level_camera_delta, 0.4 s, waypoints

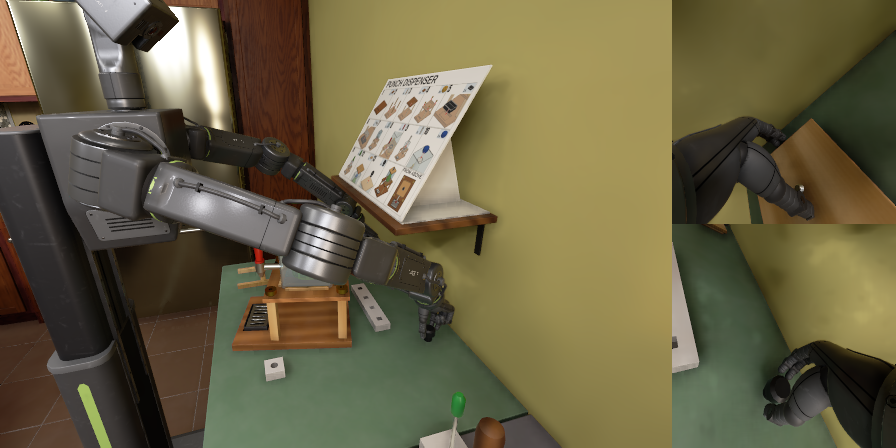R 211 520 642, -6 100 -7, 68 9 72, 41, tips 13 14 104, 20 68 105, 5 67 105, -8 34 55, -18 33 50. L 101 526 1080, -13 99 -4, -95 -13 -28, 80, tips 12 7 104, 20 -85 105, 6 -85 106, -9 -34 56, -18 -33 50. Base. Camera 549, -1 36 93, 100 2 0

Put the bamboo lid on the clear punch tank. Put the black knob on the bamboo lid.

R500500500500500500493t500502500i500495500m500496500r500500500l500500501 L500500500500500500482t500487501i500511500m500510500r500500500l500500500 B500500500
